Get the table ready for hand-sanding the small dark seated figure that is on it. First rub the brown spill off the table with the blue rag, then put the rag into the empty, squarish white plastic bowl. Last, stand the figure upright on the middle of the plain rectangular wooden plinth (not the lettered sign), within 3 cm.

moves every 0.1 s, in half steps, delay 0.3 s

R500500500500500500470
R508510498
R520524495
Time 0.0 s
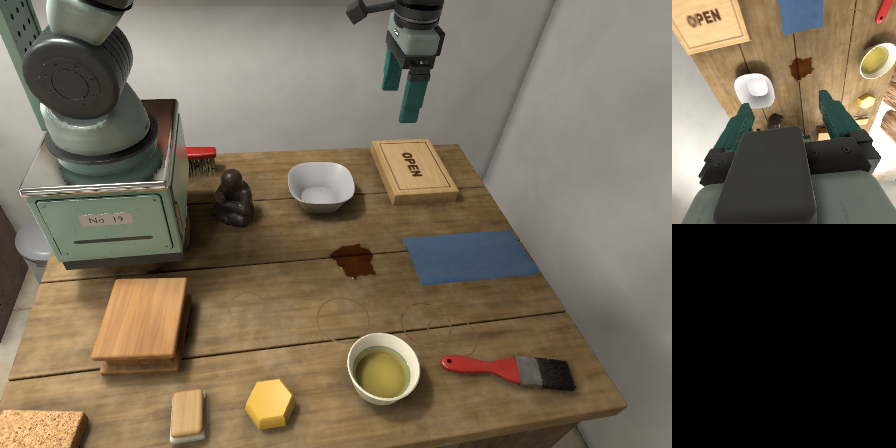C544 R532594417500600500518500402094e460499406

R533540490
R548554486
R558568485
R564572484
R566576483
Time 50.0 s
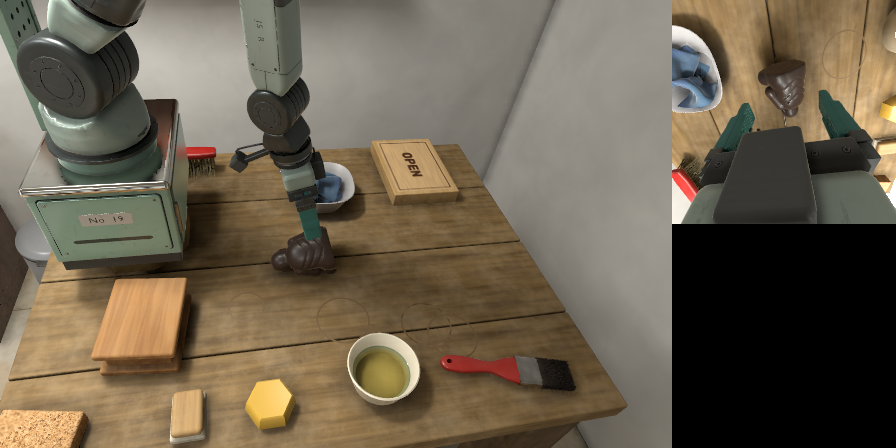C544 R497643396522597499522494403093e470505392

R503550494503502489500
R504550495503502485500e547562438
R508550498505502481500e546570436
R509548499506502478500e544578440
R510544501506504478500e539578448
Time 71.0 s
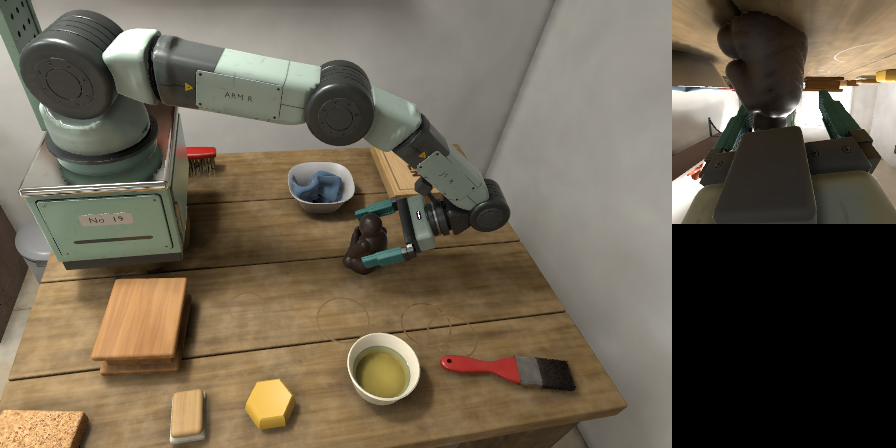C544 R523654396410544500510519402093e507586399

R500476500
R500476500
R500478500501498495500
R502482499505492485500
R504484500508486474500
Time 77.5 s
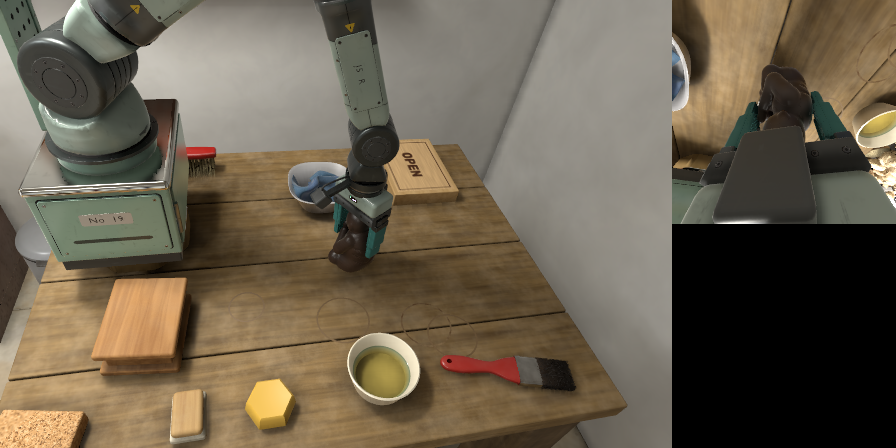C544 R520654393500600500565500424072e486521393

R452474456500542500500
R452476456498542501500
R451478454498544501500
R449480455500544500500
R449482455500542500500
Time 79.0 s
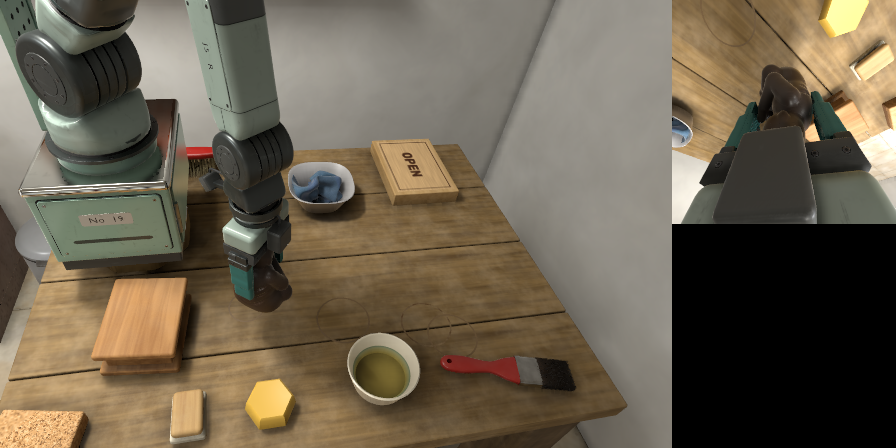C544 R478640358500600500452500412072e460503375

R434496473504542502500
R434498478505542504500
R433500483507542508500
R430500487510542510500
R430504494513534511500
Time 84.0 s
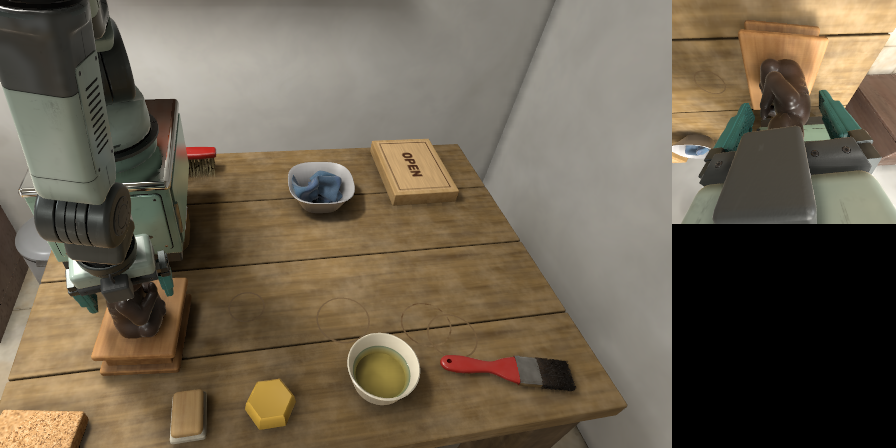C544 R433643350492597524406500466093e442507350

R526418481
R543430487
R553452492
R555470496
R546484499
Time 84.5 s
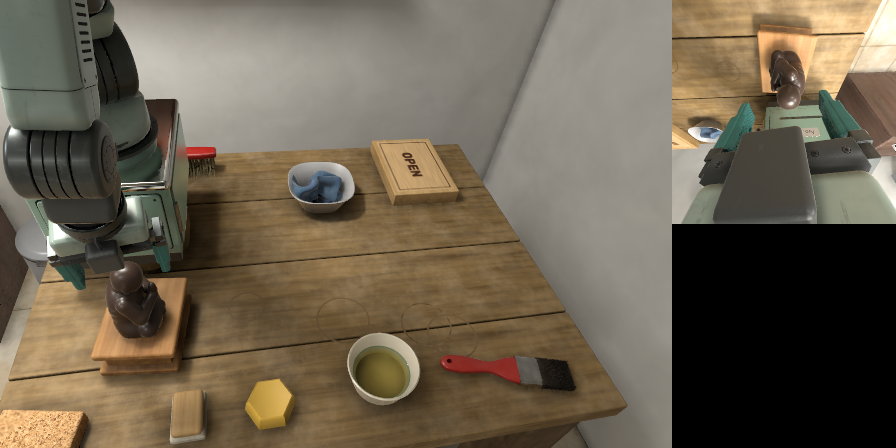C544 R438622345492597524406500466093e436495370

R529494502
R517498502
hold
hold
hold
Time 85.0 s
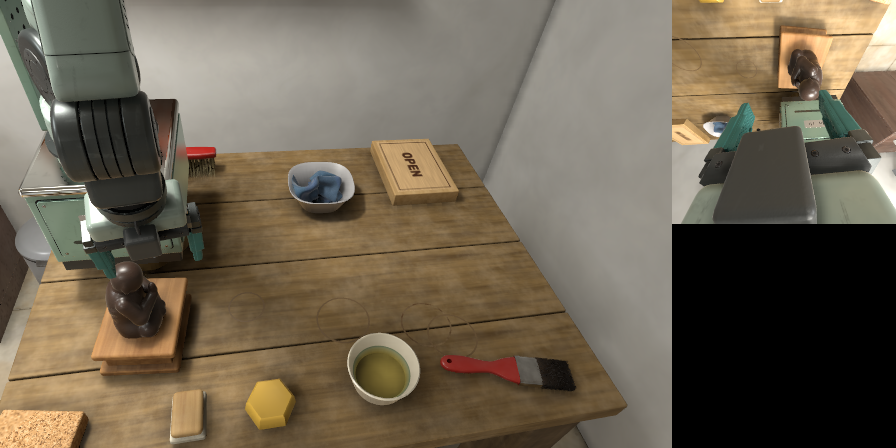C544 R449616344491597524406500466093e437493376

hold
hold
hold
hold
hold
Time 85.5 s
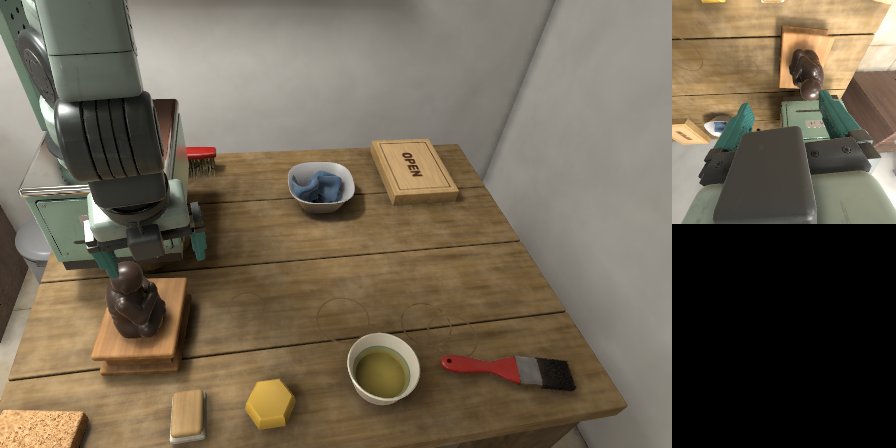C544 R449616344492597524406500466093e437493376

hold
hold
hold
hold
hold
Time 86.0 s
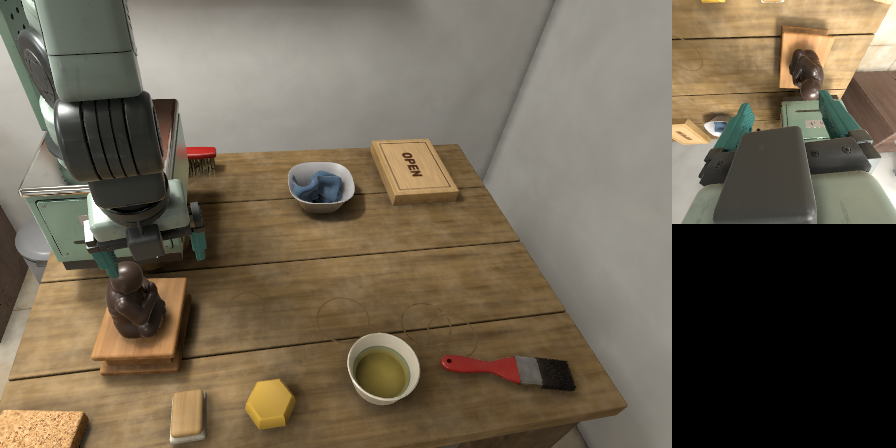C544 R449616344492597524406500466093e437493376

hold
hold
hold
hold
hold
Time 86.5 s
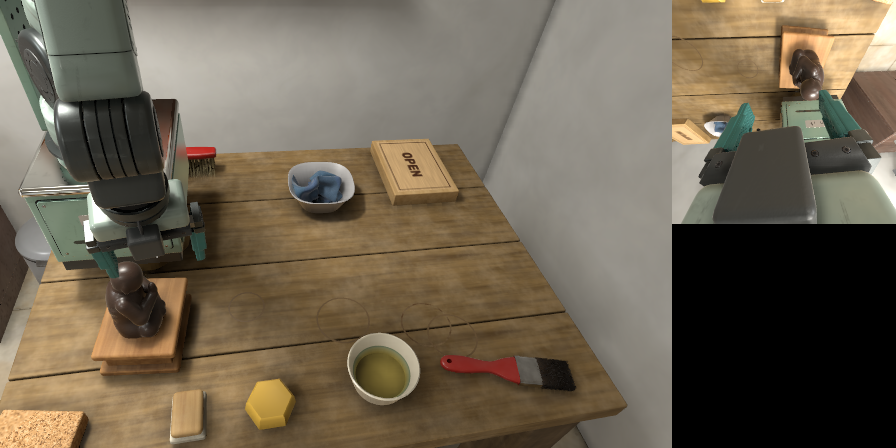C544 R449616344492597524406500466093e437493376

done
